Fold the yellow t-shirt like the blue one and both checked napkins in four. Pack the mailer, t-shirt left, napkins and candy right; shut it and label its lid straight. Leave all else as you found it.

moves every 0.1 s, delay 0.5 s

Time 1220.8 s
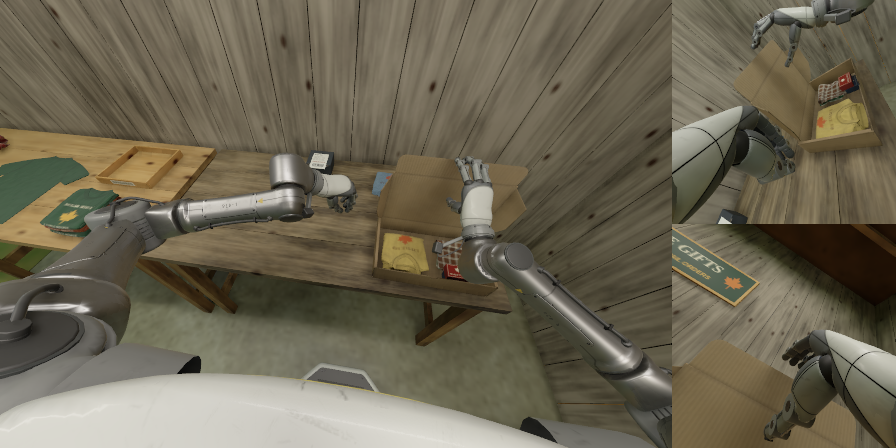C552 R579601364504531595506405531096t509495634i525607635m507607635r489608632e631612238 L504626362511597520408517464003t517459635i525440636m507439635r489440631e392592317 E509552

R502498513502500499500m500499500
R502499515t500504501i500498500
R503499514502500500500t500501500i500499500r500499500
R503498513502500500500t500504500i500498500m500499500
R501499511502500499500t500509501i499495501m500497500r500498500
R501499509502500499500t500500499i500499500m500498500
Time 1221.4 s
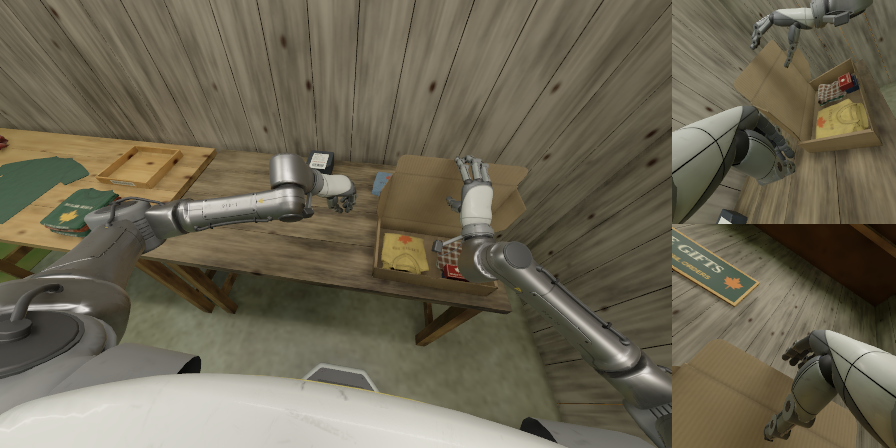C552 R579601365505531595506405530096t510495634i525607636m507607635r489607632e631612239 L504626362511597520408517464003t517459634i525440635m507440635r489440631e392592317 E509552

R501499507502500499500t500503500i500498500m500498500r500498500
R501499505502500499500t499496499i500501499
R500499503502500500500t500500499m500498500
R500499501t500499500i500501500m500499500r500497500
R500500499501500500500t500508501i500496501m500497500r500494500
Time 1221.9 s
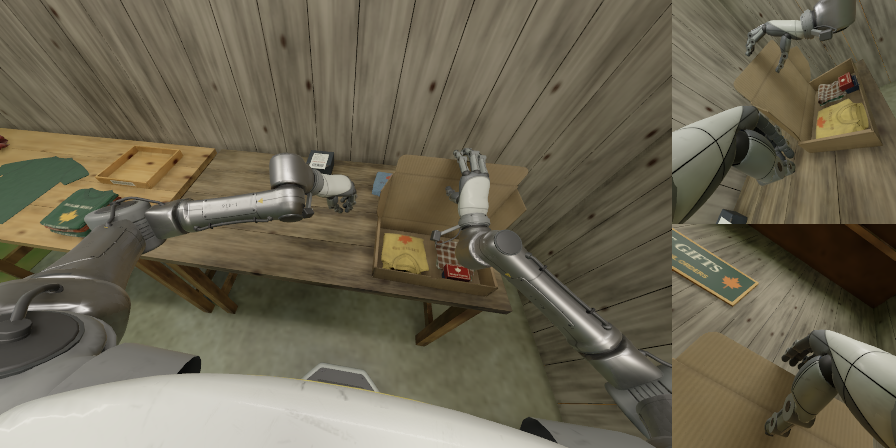C552 R580601373505527596505404527087t510501634i525603636m507605635r489606631e628614244 L504626362511597520408517464003t517459634i524440635m507440635r489440631e392592317 E509552

R500501498502501499500t500502500i500498500m500499500r500499500
R499502499t501503500i500496500m500496500r500498500
R499502499501500500500t500502500i500497500m500495500r500496500
R499502499501500500500t501504500i500496500m500495500
R500502499502500500500i500496500m500495500r500495500
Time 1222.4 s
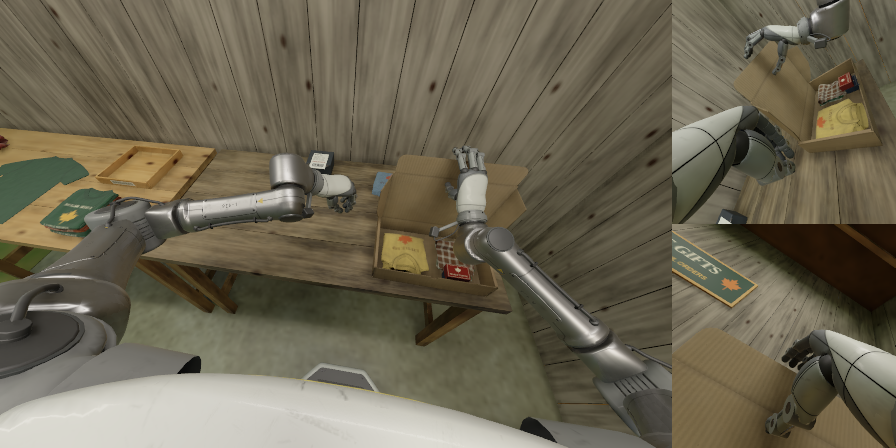C552 R581601376505524597504403524086t510501634i525603635m507602635r489603631e626616246 L504626362511597520408517464003t517459634i524440635m507440635r489440631e392592317 E509552

R500502499t501503500i500496500m500495500r500495500
R499501499t501503500i500496500m500496500r500496500
Rt500501500i500501500m500499500
Rt500510500i500495500m500497500r500496500
Rt501520498i500489499m500494499r500499500
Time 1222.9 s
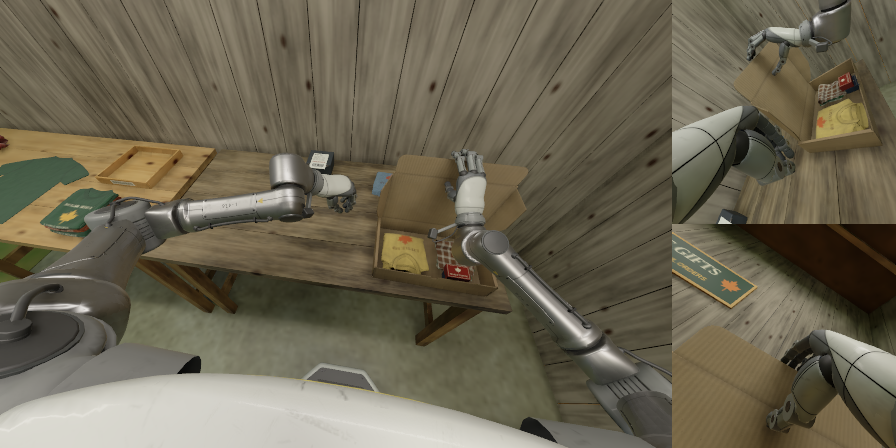C552 R581602376506522597504402522074t511507634i525597636m507596635r489597631e624618245 L504626362511597520408517464003t517459634i524440635m507440635r489440631e392592317 E509552

R500499498501500500500t501521497i499487499m500493499r500496500
R500501497504500499500t499506499i500495500m500498500r500498500
R500502496507500498500t499501500i500493500m500496500r500499500e484516495
R500502496509500498500t499498500i500494500m500498500r500501500
R500503496509500498500t498492501i500497500m500501500
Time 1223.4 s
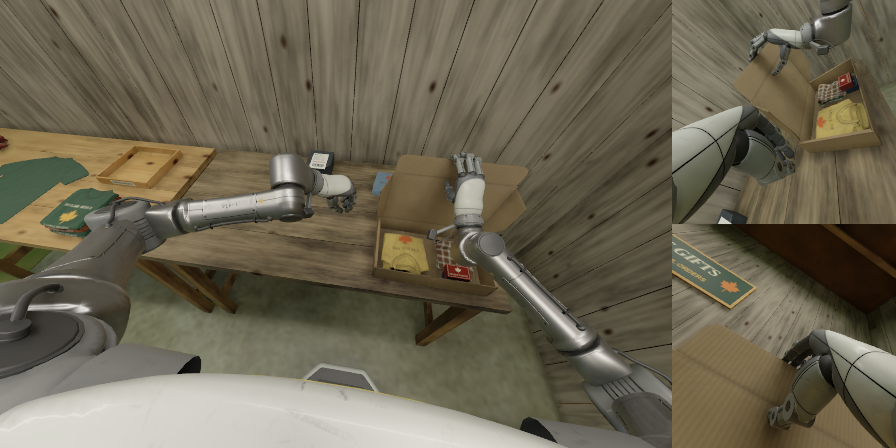C552 R581603376505521598504402521064t512512634i525593636m507591635r489591631e623619245 L504626362511597520408517464003t517459634i524440635m507440635r489440631e392592317 E509552

R500503497509500499500t498489501i500501500m500504501r500501500
R500503497508500499500t498491501i500497500m500501500r500498500
R499502496507500499500t498489501i500498500m500502500r499500500
R499502495505500499500i500496500r500499500
R499503493502500499500t498490500
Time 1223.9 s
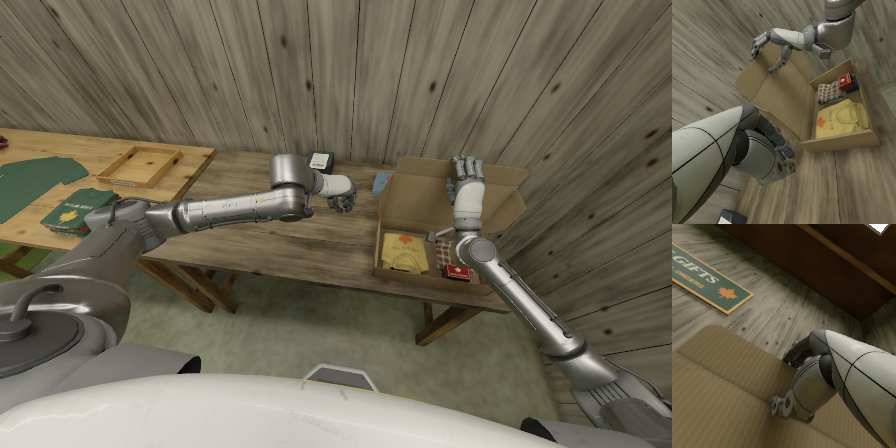C552 R581603375506513599502401513047t514524633i525589635m507585635r489589631e619624243 L504626362511597520408517464003t517459634i524440635m507440635r489440631e392592317 E509552

R499503491499500500500i500494500m500499500r500498499
R498503489498500501500t500499500i500498500r500499499
R498504488498500500500t501513499i499494499m500497499
R498504489498500500500t502526497i499487499m500494499r500497500
R499505490498500501500t503536492i499479498m500490498r500495500
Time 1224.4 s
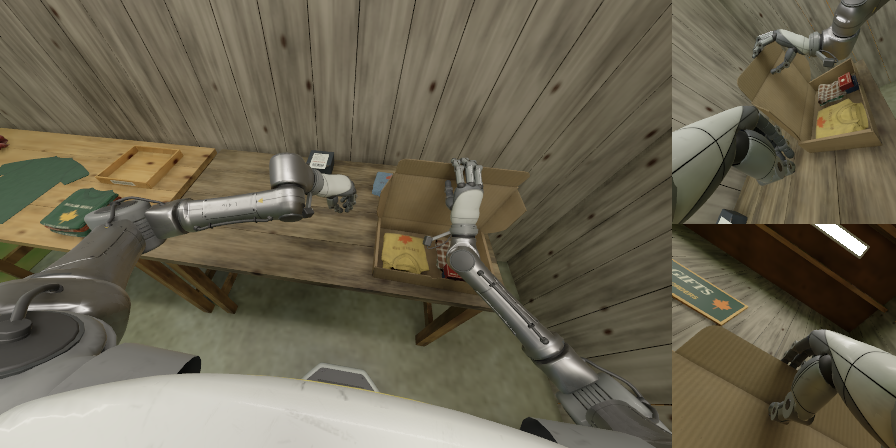C552 R581603373506501600500400501058t513516634i525591636m507589635r489590632e615626242 L504626362511597520408517464003t517459634i524440635m507440635r489440631e392592317 E509552

R499506491498500501500t501523495i499482499m500493499
R499508492t499505499i499490500m500498500r500498500
R499510494498500500500t498491502i500498500m500502500r500501500
R500511495t497486503i500502500m500503500r500502500
R500509497m500503500r500502500
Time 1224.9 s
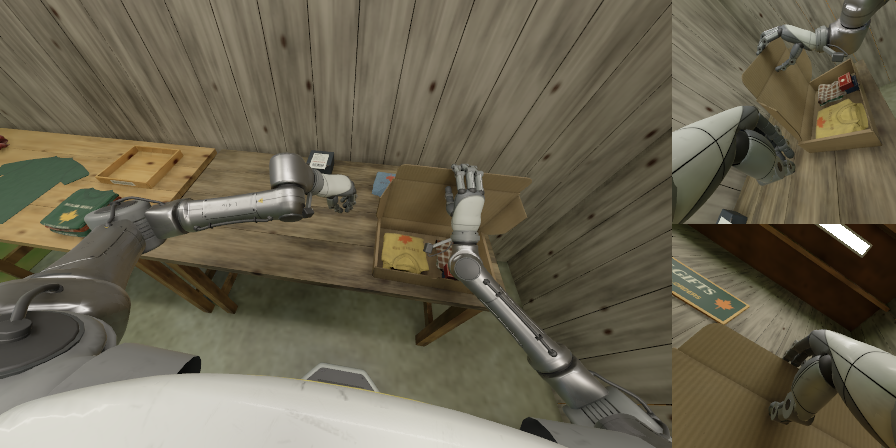C552 R580605368506505600500400505052t514522633i525592635m507587635r489591631e616627237 L504626362511597520408517464003t517459634i524440635m507440635r489440631e392592317 E509552

Rt499494501i500497500r500501500
Rm500499500
hold
R501503501t498489502i499485501m500496501r500492501
R501503504t498489501i499483501m500495501r500490501
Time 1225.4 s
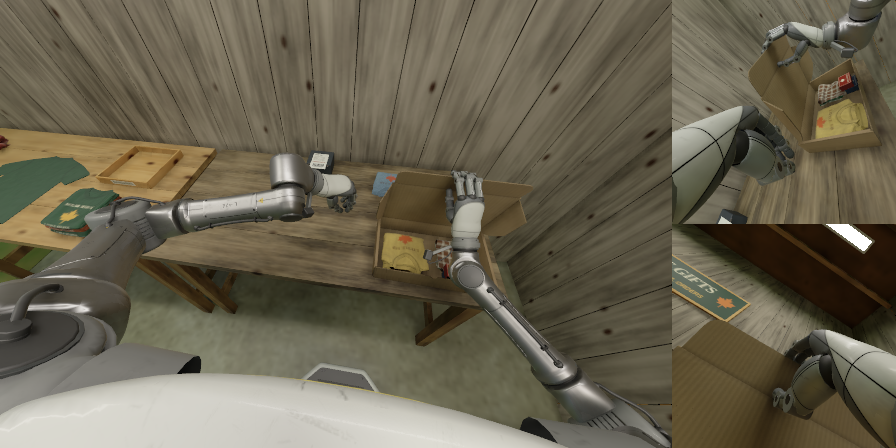C552 R579607364506508600501400508042t516533632i525595635m507586634r489591631e616628233 L504626363511597520408517464003t517459634i524440635m507440635r489440631e393592318 E509552

R502503508t499498500i499493501m500499500r500498500
R502504511t501509499i499494501m500500499r500498500
R502505512500500500500t502519497i499489500m500497499
R502505510t502525494i499481500m500492499r500496500
R501505508500500500500t503530490i499475499m499489499r500495500
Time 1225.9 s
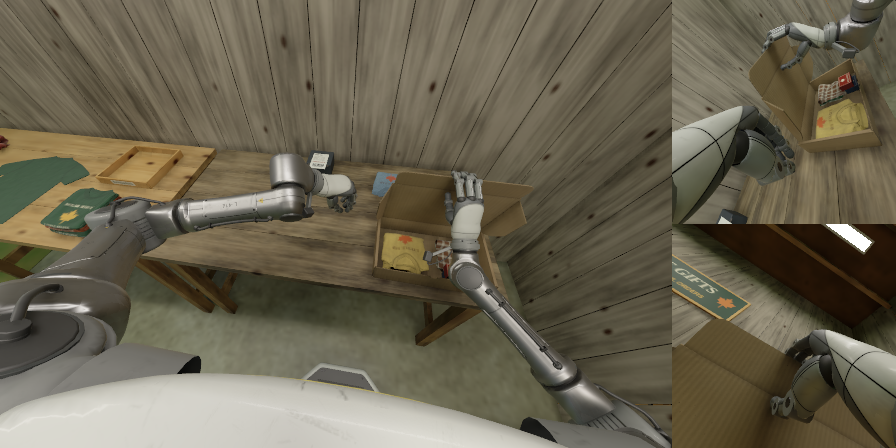C552 R579607364506507600501400507055t514521634i525596635m507589635r489592631e616628233 L504625363511597520408517464003t517459634i524440635m507440635r489440631e392592318 E509552

R501506506t501520493m500490499
R501507505500500500500t499507498i499481500m500493499
R501507505t497494503i499486500m500497499
R501508503500500500500t496488505i499489501m500498500
Rt496485505i500491501m500499500r500498500
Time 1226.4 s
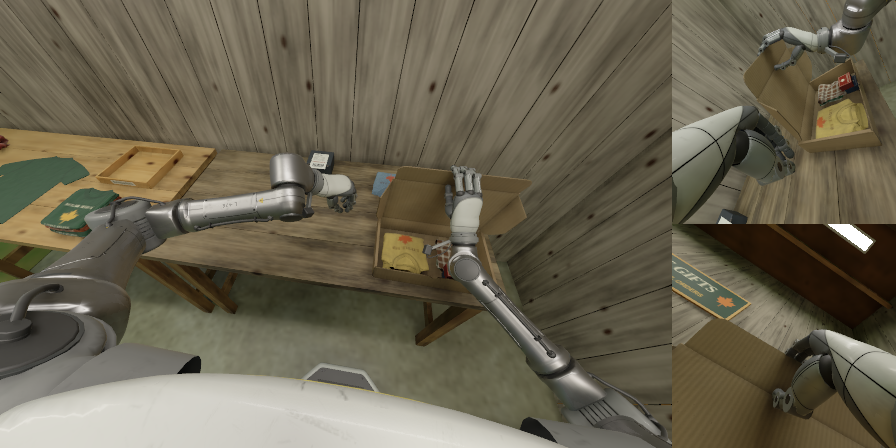C552 R580607369506507600501400507039t517538631i525597635m507588635r489593631e615628237 L504626363511597520408518464003t517459634i524440635m507440635r489440631e393592318 E509552

R500508501t497491503
R500508501t499507497i499482500m500494499r500496500
R500509500t501519493i499476499m500490499
R500510499t501520492i499475498m500490498
R500511499t500513495i499476499r500495500
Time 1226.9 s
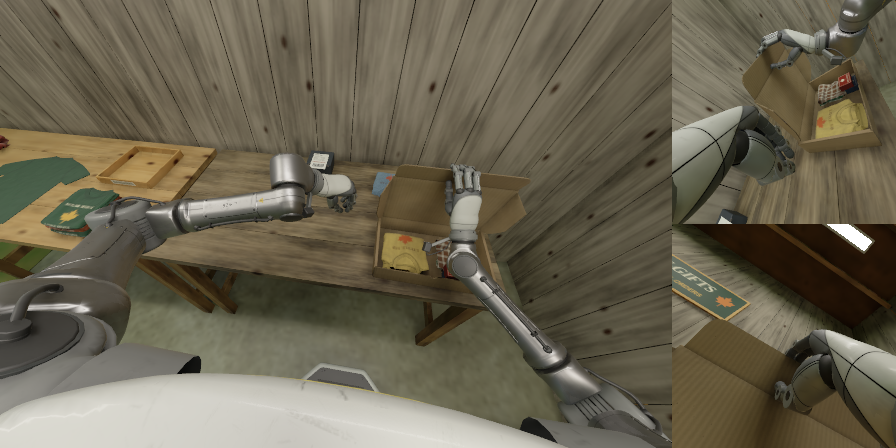C552 R580607371506506600501400506035t517541630i525597635m506588635r488592631e615628239 L504626363511597520408518464003t517459634i524440635m507440635r489440631e393592318 E509552

R500512500t498505498r500495500
R500513500t497502499r500495500
Rt497501499
Rt497501499
R501512502t497500500
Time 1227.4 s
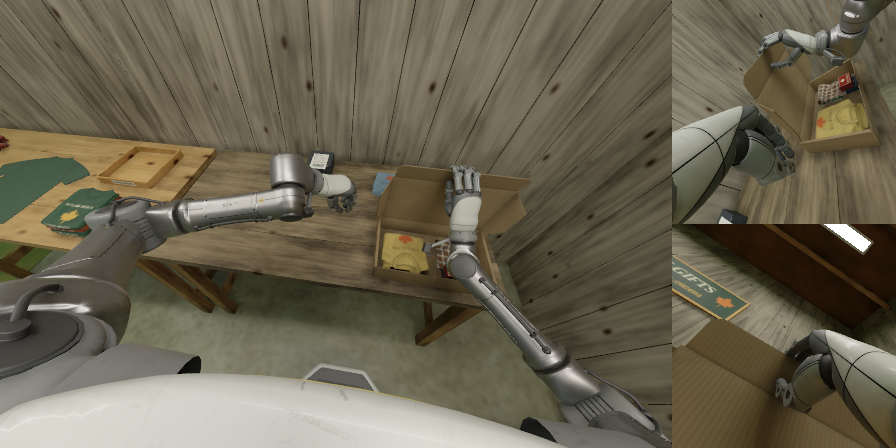C552 R580607371506505600501400505024t519551626i525595634m507587634r488592631e615628239 L504625363511597520408518464003t517459634i524440635m507440635r489440631e393592318 E509552

Rt497500500
Rt497500500
Rt497501500
Rt497501500
R501501501500500500500t497501500
Rt497501499
R501503501t498502499r500495500
Rt498503499r500495500
R501504499t498503499
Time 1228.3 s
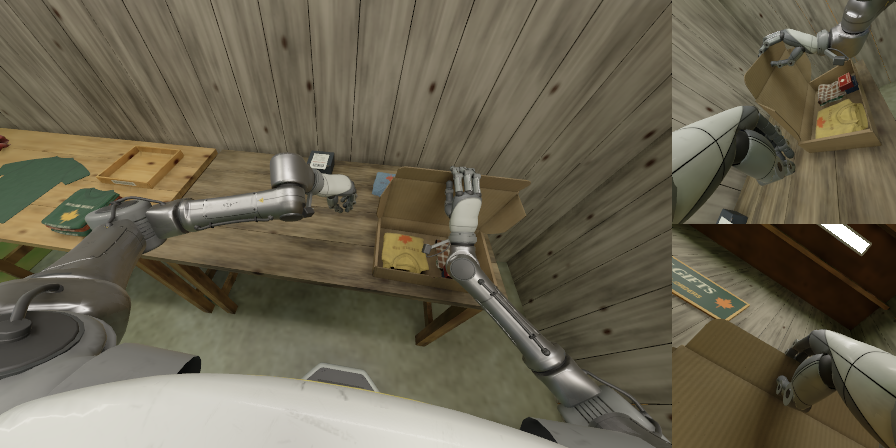C552 R580607370506505600501400505023t520552626i525595635m507587634r488592631e615628239 L504626363511597520408518464003t517459634i524440635m507440635r489440631e393592319 E509552

R501505500t497500500i499484499m500497500r500495500
R501509502t497496502i499488500m500499501
R502512503t497494503i499489500m500500501
R502514503t496487504i500489500m500499500
R502515503499500500500t496479505i500488500m500497500
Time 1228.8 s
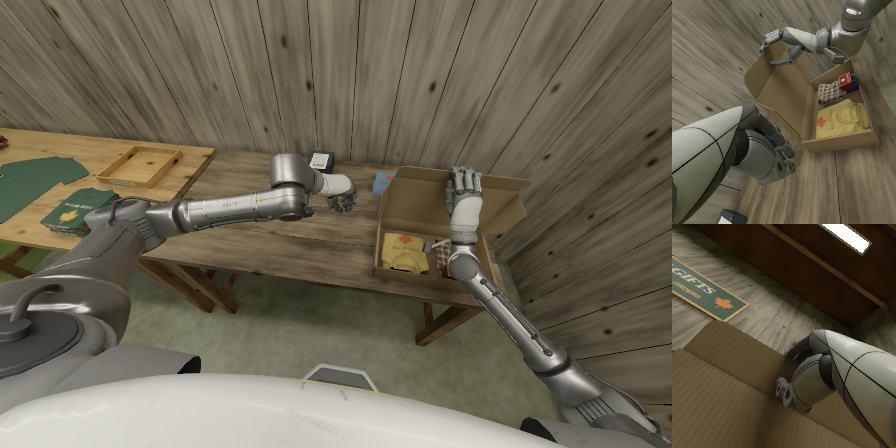C552 R580606369506505600501400505022t519550627i525591635m506583634r488588631e615628237 L504625363511597520408517464003t517459634i524440635m507440635r489440631e393592318 E509552

R501516502t496477504i500487500
R501517502i500484500m500494500r501491500
R501518502498500501500i499481501m500492500r501488500
R501515501498500501500t500505500i499494501m500498500r500498500
R500509499t501518497i499494500m500498499r500497500
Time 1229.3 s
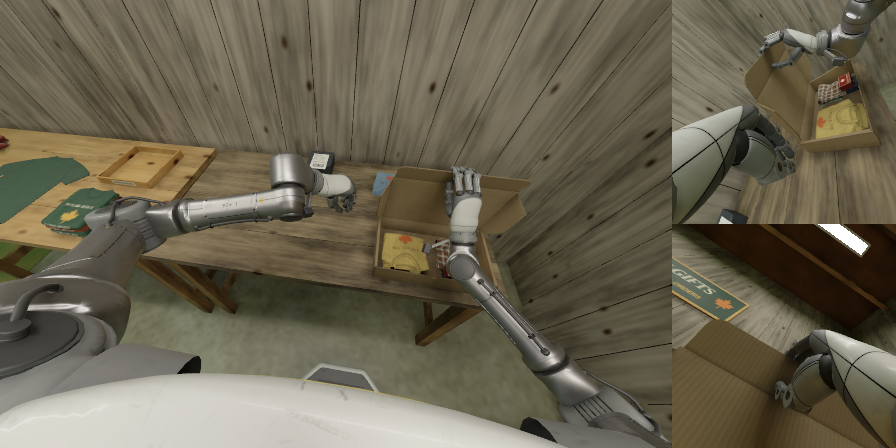C552 R580607370506504600501400504032t518542630i525595635m506586635r488590631e615628239 L504625363511597520408518464003t517459634i524440635m507440635r489440631e393592318 E509552

R500507497499500500500t502527493i499489499m500494498r500496499
R500506496t502523493i499485499r500496499
R500506496t500511496i499488500
R500506496t497495502i499493500m500495499r500498500
R500505496t495478506i500496500m500497500
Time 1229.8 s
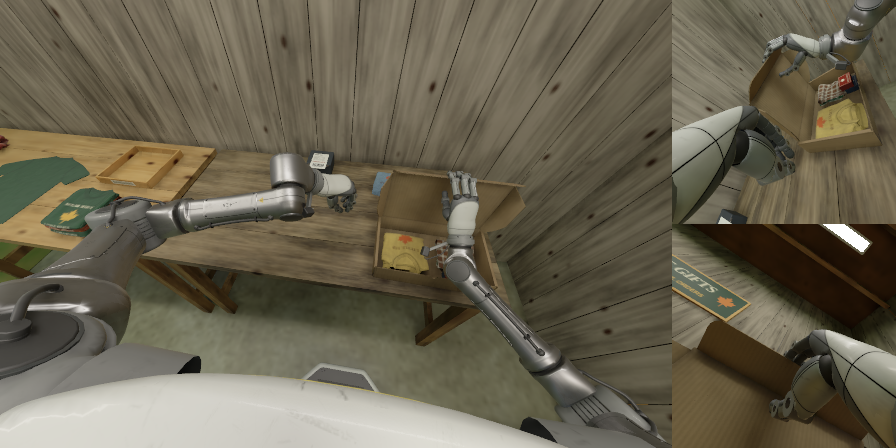C552 R580611370506505600501400505051t514521634i525590636m507586636r489587632e614629238 L504626363511597520408517464003t517459634i524440635m507440635r489440631e393592318 E509552

R500504498498500500500t495473506i500497500m500498500r500497500
Rt496480503r500497500
Ri500495500m500496500r500496500
Ri500494500
R501504499i500493500m500495500r500495500
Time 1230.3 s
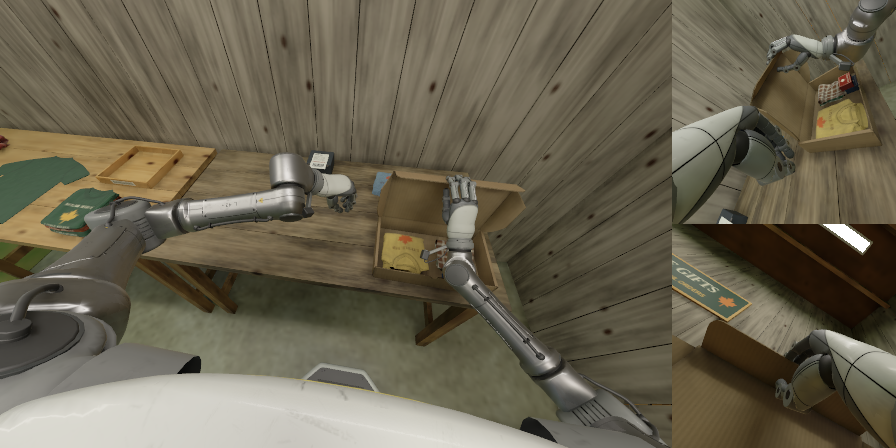C552 R580613368506506600501400506023t518546628i525586635m507585635r489586631e614629236 L504625363511597520408517464003t517459634i524440635m507440635r489440631e393592318 E509552

R500507498498500501500i500492500m499494499r500495500
R500509497496500502500r500494500
R500510497495500502500i500492499m500494499
R501510497495500501500i499492499m500494499
R501510499496500501500i499492499m500494499r500495500
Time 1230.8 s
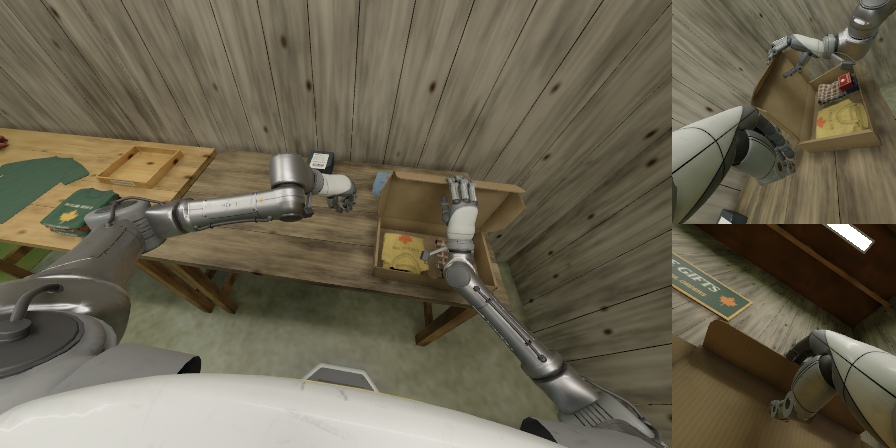C552 R580613368506507600501400507051t513519634i525587635m507586636r489586631e614629235 L504625363511597520408517464003t517459634i524440635m507440635r489440631e392592318 E509552

R501510500496500501500m500494499
R501511500495500501500r499496499
R501510499495500501500
R501507499496500501500
R501505499497500501500
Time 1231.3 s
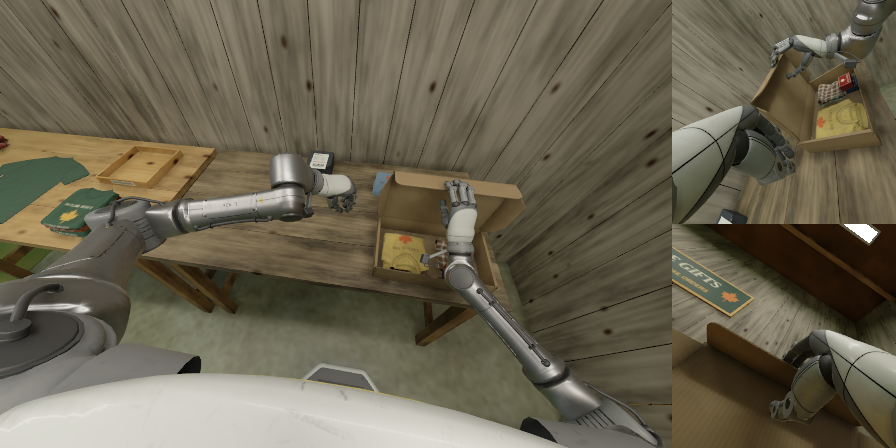C552 R580616366506512599502401512049t513519634i525584635m507584636r489584632e614629233 L504625363511597520408517464003t517459634i524440635m507440635r489440631e393592318 E509552

R501502499r500498500
R501498499i500496499m499494498
R501495499r500499500
R501493499
R501492499499500501500i499498500m500496499
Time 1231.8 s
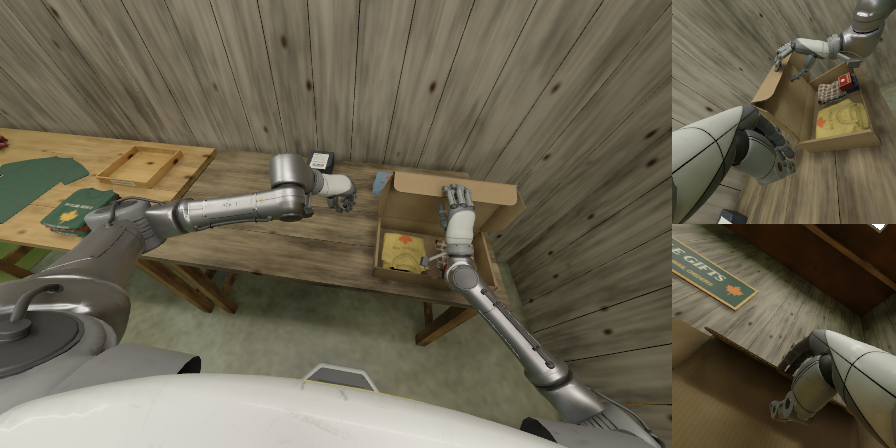C552 R580620366505519598503402518048t513519634i525582635m507583636r488582631e614629232 L504625363511597520408517464003t517459634i524440635m507440635r489440631e393592318 E509552

R501492500i499499500m500497500r500501500
R501491500498500500500m500498500r501501500
R501490501i500499500r501501500
R501490501498500501500i500500501r500501500
R501490501498500501500m500499500r500501500
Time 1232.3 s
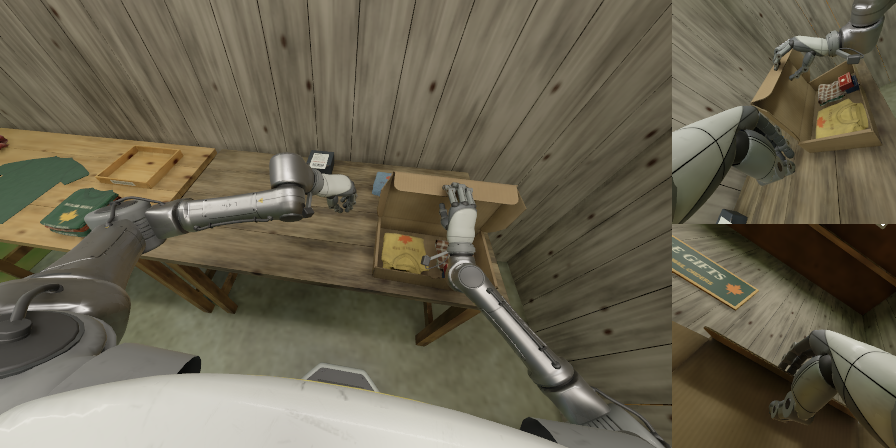C552 R579618366505520598504402520046t513519634i525580635m506581634r488581631e614629231 L504626362511597520408517464003t517459634i524440635m507440635r489440631e392592317 E509552

R501491500498500500500i500501500
R500492498498500500500r500501500
R500492496497500501500m500500501
R499493494497500501500i500501500
R498494493497500501500m500501500
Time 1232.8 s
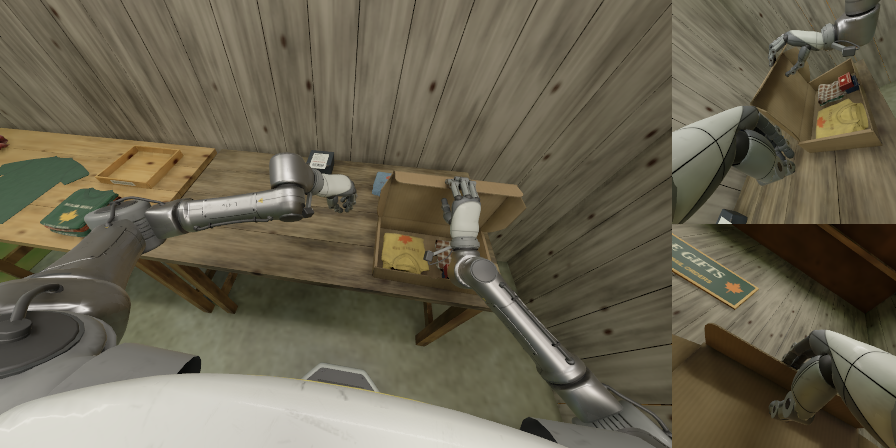C552 R580613366505523597505403522046t513519634i525581635m506581635r489582631e617626232 L504626362511597520408517464003t517459634i524440635m507440635r489440631e392592317 E509552

R498496492497500500500m500501499
R498498493497500500500
R499501494m500501500
R499503494498500500500
R499506494
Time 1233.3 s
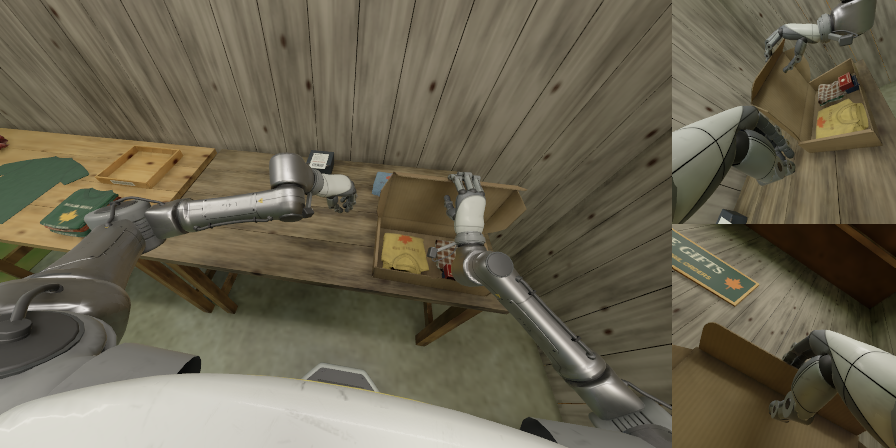C552 R580609365505527596506404527047t513519634i525582635m506582636r489584631e622622233 L504626362511597520408517464003t517459634i524440635m507440635r489440631e392592317 E509552

R499508495498500501500
R499508496m500499500
R499505497i500498500
Rm500498500r500499500
hold
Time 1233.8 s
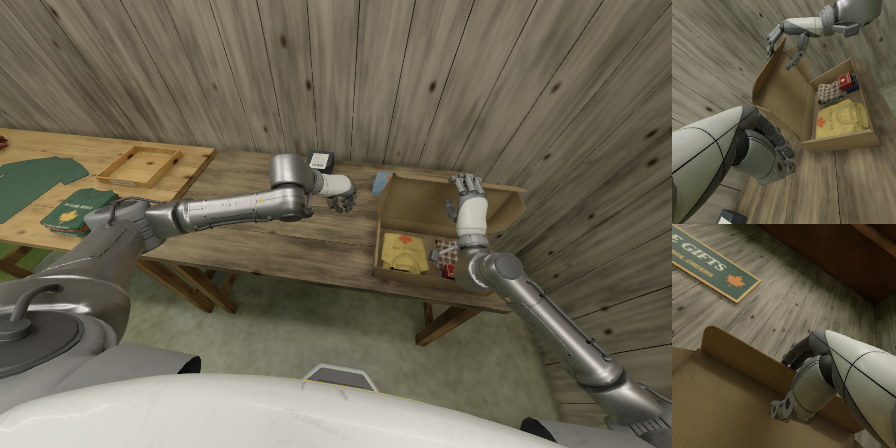C552 R579609362505532595506405532049t513519634i525584636m506584635r489584631e625619232 L504626362511597520408517464003t517459634i524440635m507440635r489440631e392592317 E509552

hold
R499502499m500498500
R499504499i500498499
R499506498m500497499r499499500
R499508497i500498500
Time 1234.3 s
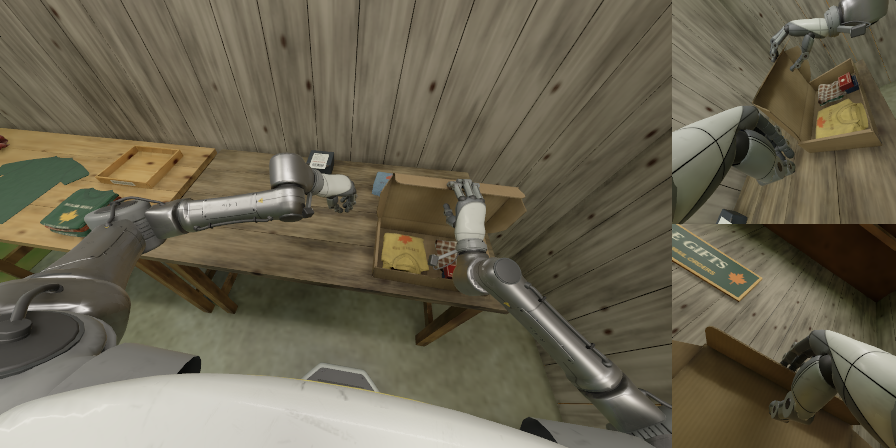C552 R579612361505534594507406533049t513519634i525584636m506584636r489584631e625620231 L504626362511597520408517464003t517459634i524440635m507440635r489440631e392592317 E509552

R498509496499500499500r500498500
R498509495i500498500
R498508493
R497509490i500498500m500497500
R496510486498500500500i500498500
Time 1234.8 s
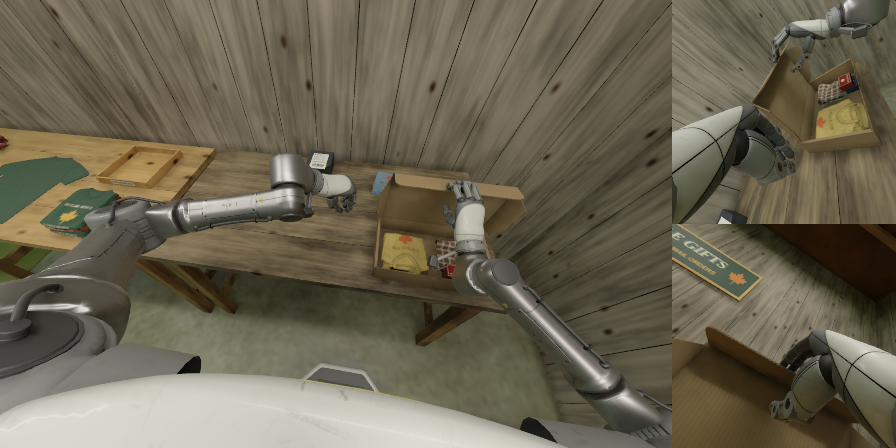C552 R579614360505534594507406533049t513519634i525583635m506584635r489584631e624621230 L504626362511597520408517464003t517459634i524440635m507440635r489440631e392592317 E509552

R496510483r500499500
R496509481498499501500
R496510480m500495499
R496510481498500500500
R496511483
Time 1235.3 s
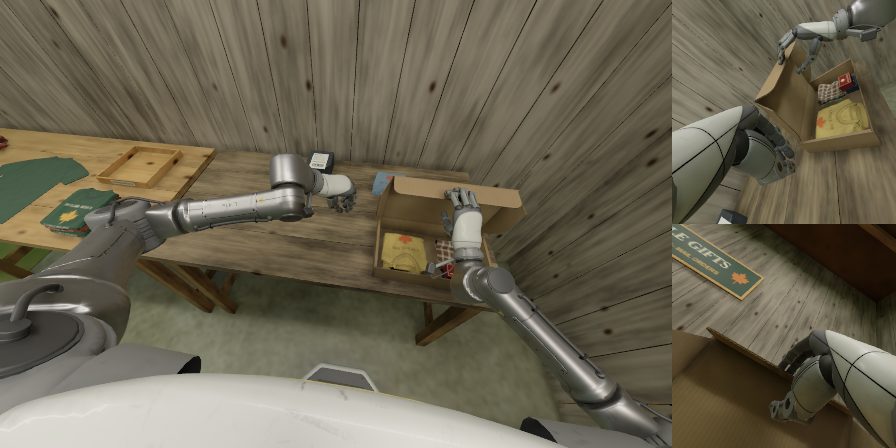C552 R578618357505534594506406534049t513519634i525583635m506584635r488583631e622622226 L504626362511597520408517464003t517459634i524440635m507440635r489440631e392592317 E509552

R496511484m500494499r500501500
R496511485m500493499
R497511487m500492499
R498511489i500501500
R498510490m500491498
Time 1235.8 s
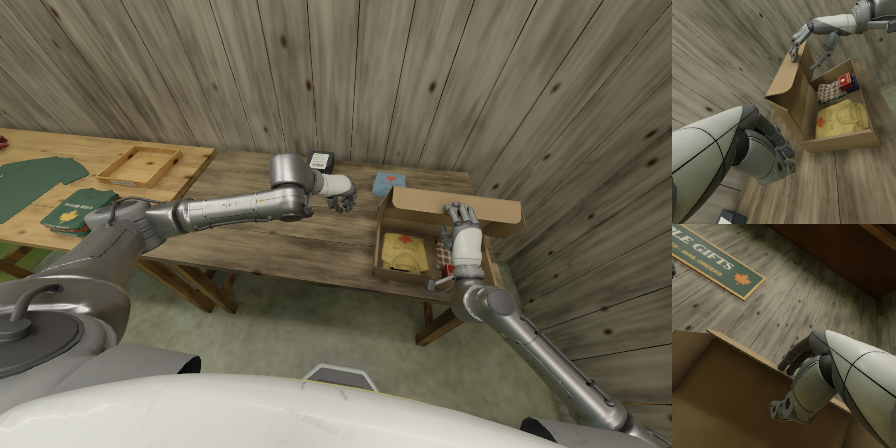C552 R576623348505537593506407537049t513519634i525582635m506585636r488583631e622623217 L504626362511597520408517464003t517459634i524440635m507440635r489440631e392592318 E509552

R498509491m500490498
R498508492
R498508493
R499503496m500503500
Rm500506501
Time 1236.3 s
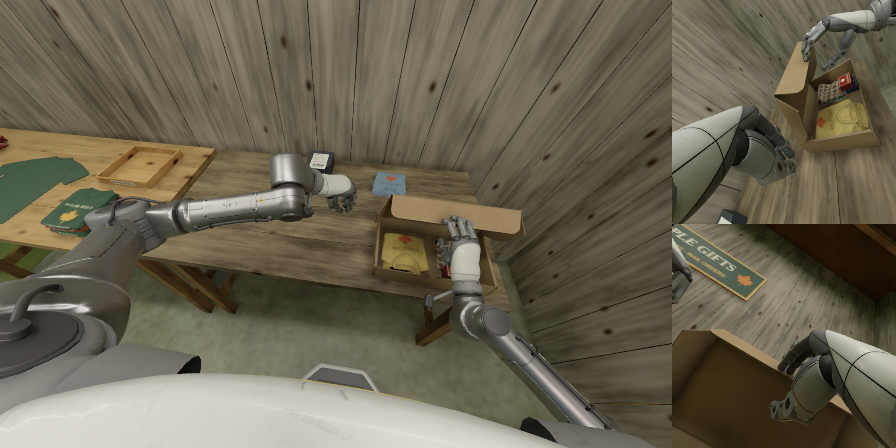C552 R575628340505537593506407537049t513519634i525582635m507586636r488584631e619624209 L504626363511597520408517464003t517459634i524440635m507440635r489440631e392592318 E509552

hold
Rm500503501
R501499499t500501500m499500500r500499500 L500499499t500502500i500498500m500498500r500498500
R506499495499499500500i500499500 L500494499499498500500t499504500i500496500m500496500r500496500
R513499492497497499500t500502500m500498500r500498500 L501488499499497500500t500502500i500498500m500498500r500498500
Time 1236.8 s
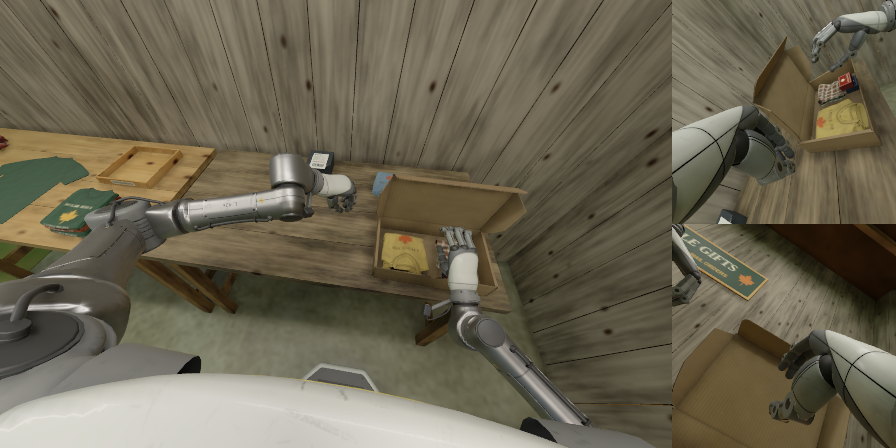C552 R574632337505538593506407537045t513519634i525583635m507577634r488584631e617625205 L504626362511597520408517464003t517459634i524440635m507440635r489440631e392592317 E509552

R517499490497496499500t500505500i500498500m500499500 L502485498499496501500t499504500i500496500m500496500r500496500
R519499489497496498500t500501500i500499500 L503485498498495501500t500502500i500498500m500498500r500498500
R520498489496496498500t500503500i500498500m500499500r500499500 L503484500498495500500t499504500i500495500m500495500r500495500
R521498490495496498500t500501500r500498500 L503483500498495500500t500501500i500498500m500498500r500498500
R522498490495496498500t500503500r500498500 L505482499498495501500t499504500i500496500m500496500r500496500
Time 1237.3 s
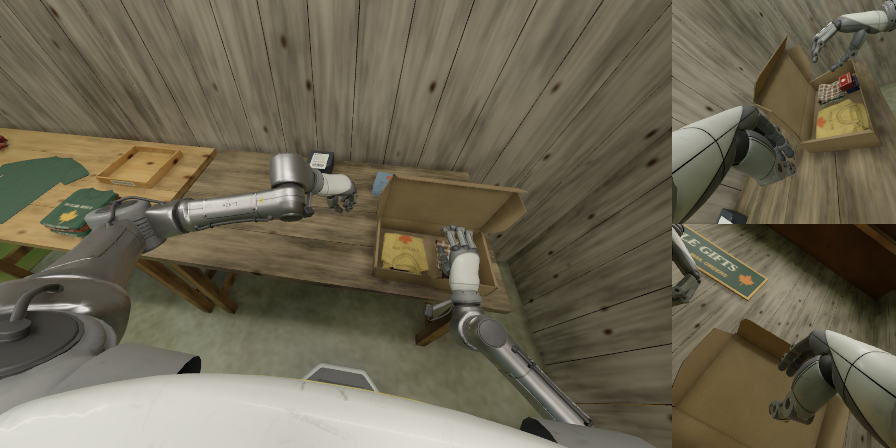C552 R575631336504538592506408538047t513519634i525582635m506582635r488583631e618623204 L504625362511598519409517463006t517461634i524438635m507438635r489438631e393591318 E509552

R522498489495495498500t500508499i500496500m500498500r500498500e518472491 L507481499498494501500t500502500i500499500m500499500r500499500
R523499488495495498500t500501500i500498500r500498500e517471490 L508481499498494500500t499505500i500496500m500496500r500496500
R525498489495495498500t500504499i500497500m500498500r500498500e517468493 L508481499498494500500t500501500i500499500m500499500r500499500
R525498490494495498500t499497500i500499500m500498500e516467494 L509481499498493501500t499504500i500496500m500496500r500496500
R525498490494495497500t500498500m500499500r500498500 L511481499497493501500t500501500i500498500m500498500r500498500
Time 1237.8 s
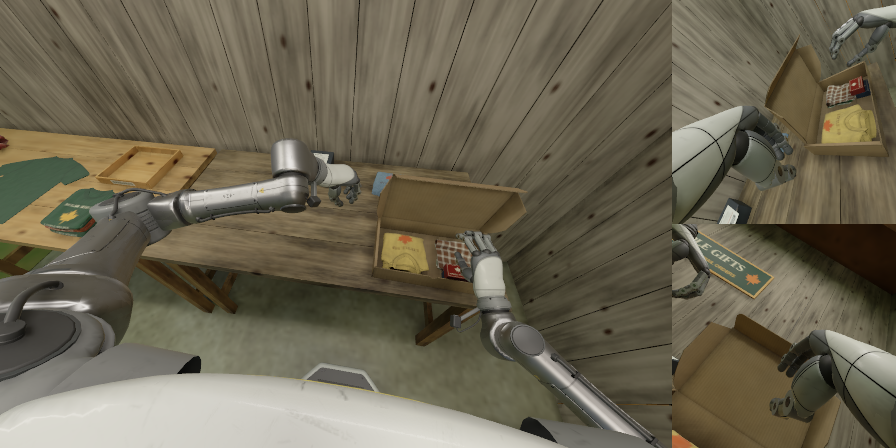C552 R585631331498545589500411545041t514523634i525580635m506580635r489581631e630610200 L506617362508598517412515455016t516465634i524433635m507433635r489432631e395589321 E509552

R526498490494494497500t499500500i500499500 L513483499497493501500t499504500i500495500m500495500r500495500
R526498491494494497500t500507499i500496499m500499500r500498500 L514483499497492501500t500501500i500499500m500499500r500499500
R525498492493494497500t500501500i500499500m500498500 L515484499497492501500t499504500i500496500m500496500r500496500
R524498493493494497500t500505499i500497499r500498500 L515485499497492500500t500502500i500499500m500499500r500499500
R524497494493493497500t500498501i500501501 L516487500497492500500t499505500i500496500m500496500r500496500
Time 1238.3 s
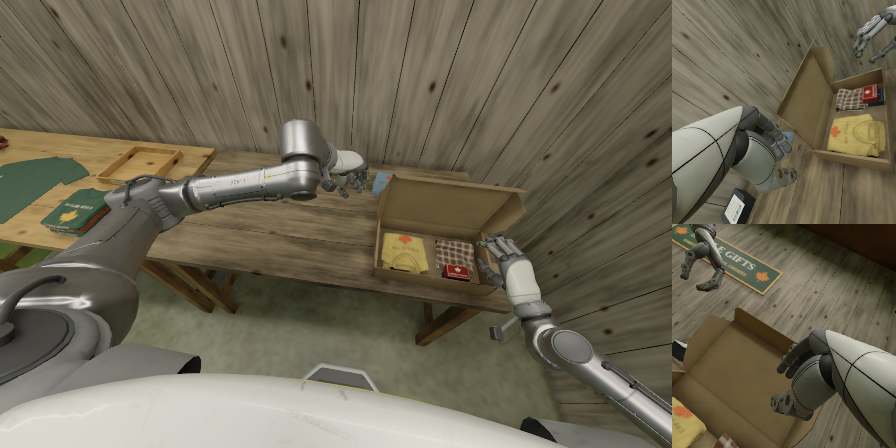C552 R598631325492554584492416554033t515527634i525576635m506578635r489578631e639593195 L510607362505599514418512444024t515470634i524430635m507429635r489429631e403585327 E509552

R524498495494493497500t500500501i500499501m500497501r500498500 L518488500497491501500t500501500i500499500m500499500r500499500
R523498497495493496500t500505499i499497500m500498500 L522489500497490500500t499504500i500496500m500496500r500496500
R522498498496492495500t500500501i500499500m500499500 L526490501497490500500t500501500i500499500m500499500r500499500
R522497500497491495500t500500501i500498500m500497500r500498500 L530490502496489500500t499504500i500496500m500496500r500496500
R522497502497491495500t500504499i500496499m500497499r500497500 L534490502496488499500t500501500i500499500m500499500r500499500
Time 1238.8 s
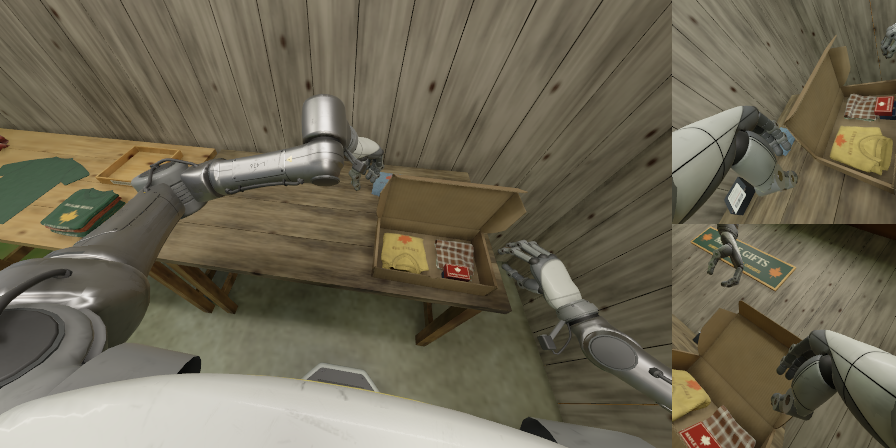C552 R612631321485565575481424562029t515529633i525574635m506576635r489575631e644578192 L518598362502600508427507432033t515474634i525424635m507424635r488424631e415580334 E509552

R522496503497490494500t500501500i500499500m500499500r500499500 L538491502497489499500t499504500i500496500m500496500r500496500
R522496504497490494500t500502500i500498500m500497500r500497500 L540491502497489499500t500501500i500499500m500499500r500499500
R522496506497490494500t500505499i500498500m500499500 L540492503496489499500t499504500i500496500m500496500r500496500
R522496507497490494500t500501500i500499500r500499500 L540494503496489499500t500501500i500499500m500499500r500499500e547486497
R520496508497491494500t500500501i500498500m500498500r500498500 L538496503497488499500t499504500i500496500m500496500r500496500e544482496
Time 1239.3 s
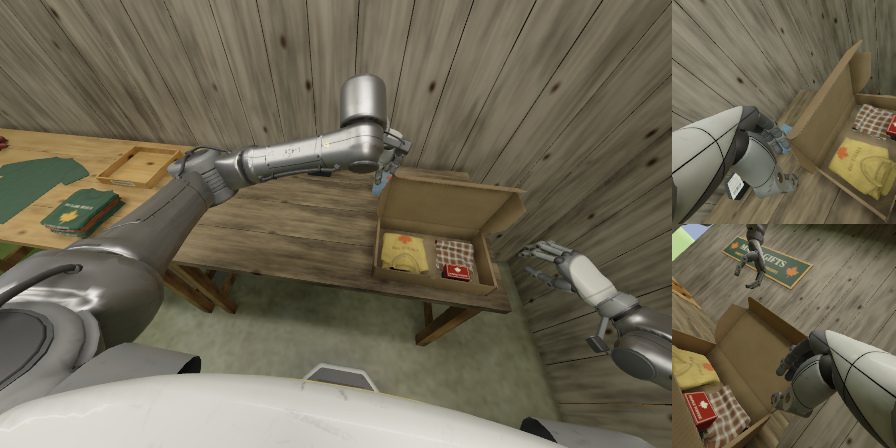C552 R625631319480573566465432565026t515530635i525572635m506573635r489573631e650558201 L532593363501600501441501419041t514478634i525421635m507420635r488420631e433576339 E509552

R519496509497491494500t500505499i500497500m500498500r500497500 L535497503497489499500t500501500i500499500m500499500r500499500e537474497
R518496509497490494500t500501500i500500501m501500500r500499500 L533498503497491499500t499504500i500496500m500496500r500496500e532469497
R516496509497490494500t500502500i500498500m500497500r500497500 L531500504498492499500t499507500i500494500m500494500r500494500e532474494
R514497509496491494500t500501500m500499500 L530504504498494499500t498509500i500491500m500491500r500491500e534485490
R513497509496491494500t501511497i499493498m500497499r500497500 L529508504498495499500t498510499i500490500m500490500r500490500
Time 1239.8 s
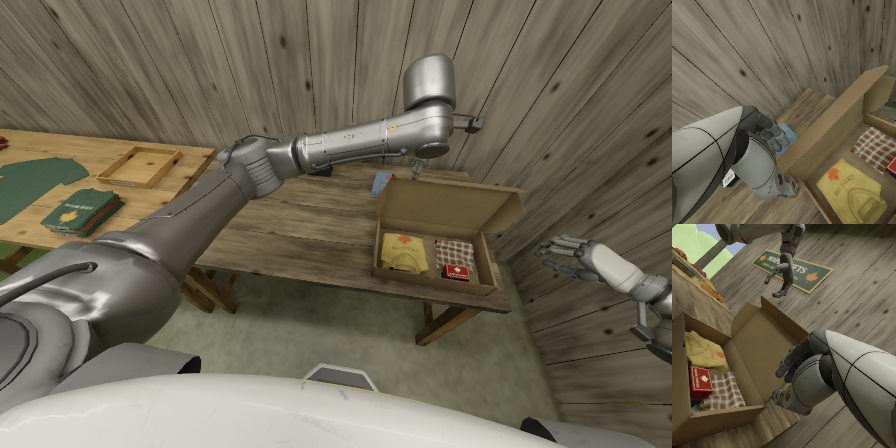C552 R638630322477579557446441560017t516535634i525568635m506570635r489569631e652550213 L554589364502600493460494409049t513482634i525416635m507416635r488416631e458570339 E509552

R511497509497491494500t500501500i500497500m500498500r500498500 L524510503498495499500t498511499i500489500m500490500r500489500
R510497508498492494500t500500501i501498500m500496500r500497500 L518511502499495499500t498511500i500489500m500490500r500489500
R507497507498492495500i501500501r500498500 L509511501t498510500i500490500m499490500r500490500
R505497506497492495500t500503499i500498499m500499500r500497500 L502511499500499499500t499506500
R503497505498493496500t501515495i498491497m500497499 L498512499500499499500
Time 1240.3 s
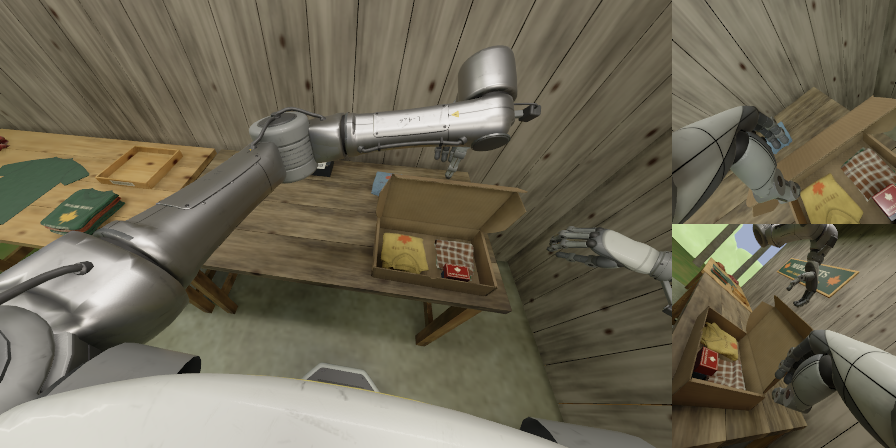C552 R648629327477585548430451552013t516537634i525565635m506567635r489565631e653553223 L573589366504599487476489404064t512489634i525409635m507408635r488408631e477557336 E509552

R503497505499493497500t500500501i500499500m500498500r500499500 L498513499m500499500
R503498504499494498500t499502500i500499500m500499500 L499513498
R502499504499494499500t499498500i500501500 L499514498
R502499503500494499500t500498501i500502501m500501501 L498514499
R501498503500495498500t500507498i500497499m500498499 L498513499
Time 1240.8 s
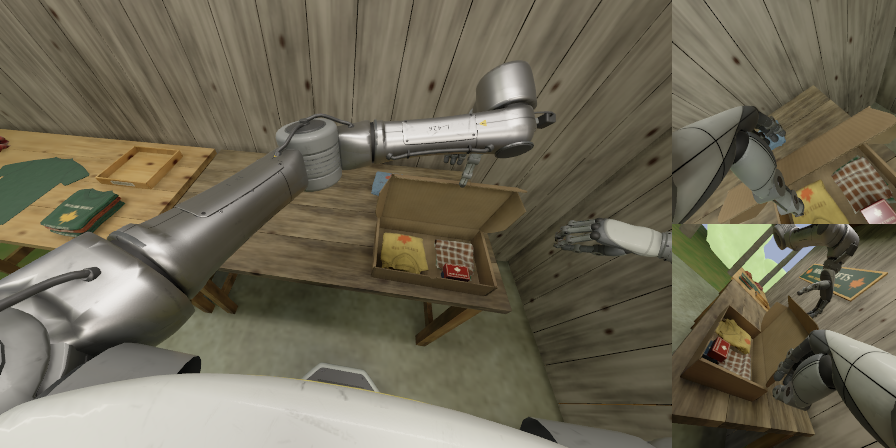C552 R653629331479589540418462542005t517541634i525561635m506563635r489562631e652556233 L581596368506599485482486403097t509505634i525392635m506393636r488392632e486558331 E509552

R501498503499495498500t501516494i499492497m500496498 L498513499
R500498502499495498500t499496501i500501501m500499501 L498513498
R500498502500496498500 L498513499
R500499501500496499500m500501501 L498512499e503502498
R499499501499496499500 L498512499e503502498
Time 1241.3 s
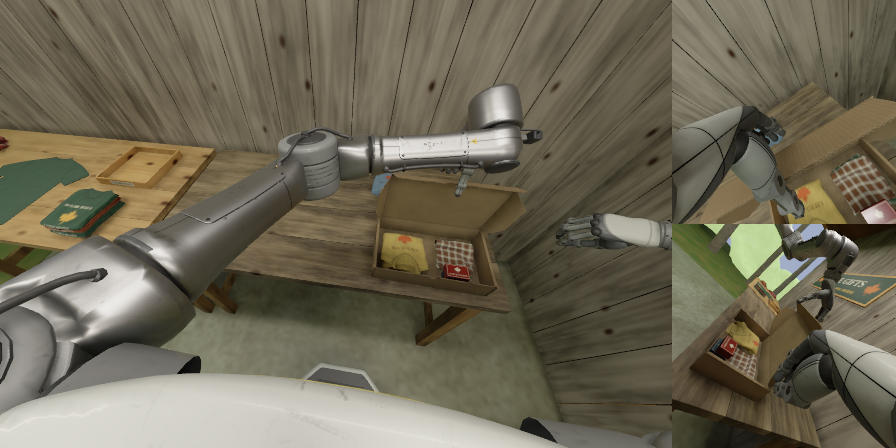C552 R655628334477591536412465533000t518544633i524560635m506561635r489561631e651560241 L581604368506599485482486403098t509506634i525391636m506392636r488391631e486563330 E509552

R499498501499497499500 L499510499e504506496
L498506499e505504497
hold
hold
hold
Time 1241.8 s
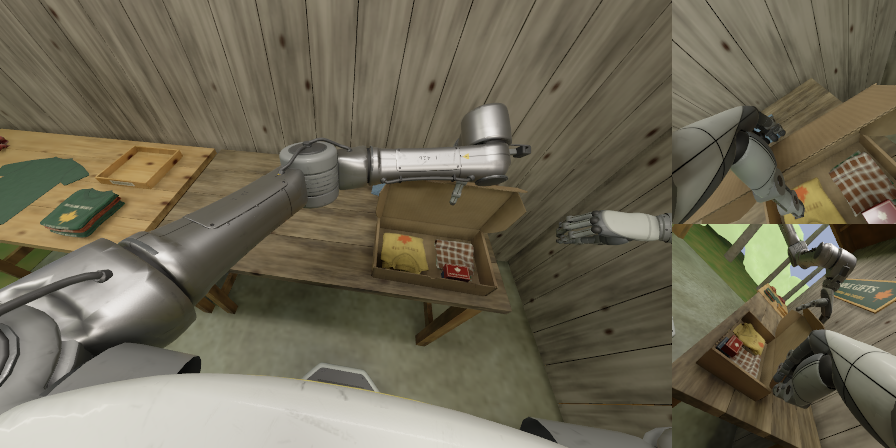C552 R656628335477591533409468525002t517542634i525560636m506560636r489561631e650562247 L581612368506599485482486403098t509506634i525391636m506392636r488391631e485567330 E509552

R498499499
hold
hold
hold
hold
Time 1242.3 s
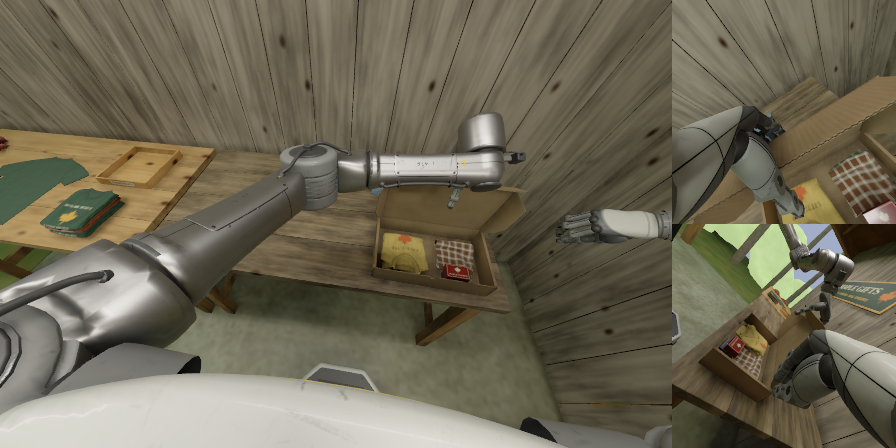C552 R657628336477592532408469523003t517541634i525560636m506560635r489561631e650562249 L581615368506599485482486403098t509506634i525391636m506392636r488391631e485568329 E509552

L498498498
R498499499 L497498496
L496499494
L497499493
L497499492
L497499492
L498499493
